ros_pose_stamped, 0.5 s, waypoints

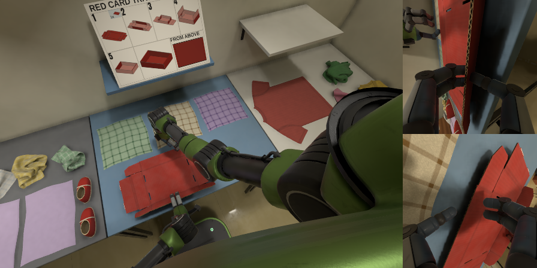R 554 -81 40, -43 -25 -87, -75 -43 50, 43, tips 0 -31 129, 12 30 131, -12 29 131. L 320 1 30, 86 -3 -52, -52 1 -86, 0, tips 0 7 128, 12 -7 130, -12 -7 130. Base. Camera 95 -27 939, 46 -21 -86, -41 -91 0
right_pose: {position: {x: 0.5539, y: -0.0810, z: 0.0398}, orientation: {x: 0.837, y: -0.482, z: -0.129, w: 0.224}}
right_gripper: {position: 0.0430}
right_thumb: {thumb_x: 0.0000, thumb_y: -0.0306, thumb_z: 0.1295}
right_index: {index_x: 0.0115, index_y: 0.0295, index_z: 0.1306}
right_middle: {middle_x: -0.0115, middle_y: 0.0295, middle_z: 0.1306}
left_pose: {position: {x: 0.3196, y: 0.0006, z: 0.0300}, orientation: {x: -0.607, y: 0.624, z: -0.354, w: 0.342}}
left_gripper: {position: 0.0000}
left_thumb: {thumb_x: 0.0000, thumb_y: 0.0070, thumb_z: 0.1281}
left_index: {index_x: 0.0115, index_y: -0.0073, index_z: 0.1301}
left_middle: {middle_x: -0.0115, middle_y: -0.0075, middle_z: 0.1299}
base: {forward: 0.0000, left: 0.0000, turn_left: 0.000}

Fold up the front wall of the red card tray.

right_pose: {position: {x: 0.5425, y: -0.0810, z: 0.0200}, orientation: {x: 0.837, y: -0.482, z: -0.130, w: 0.225}}
right_gripper: {position: 0.0433}
right_thumb: {thumb_x: 0.0000, thumb_y: -0.0311, thumb_z: 0.1294}
right_index: {index_x: 0.0115, index_y: 0.0296, index_z: 0.1305}
right_middle: {middle_x: -0.0115, middle_y: 0.0291, middle_z: 0.1305}
left_pose: {position: {x: 0.3197, y: 0.0004, z: 0.0302}, orientation: {x: -0.607, y: 0.623, z: -0.355, w: 0.343}}
left_thumb: {thumb_x: 0.0000, thumb_y: -0.0021, thumb_z: 0.1229}
left_index: {index_x: 0.0115, index_y: 0.0036, index_z: 0.1231}
left_middle: {middle_x: -0.0115, middle_y: 0.0024, middle_z: 0.1231}
base: {forward: -0.0001, left: 0.0000, turn_left: 0.000}
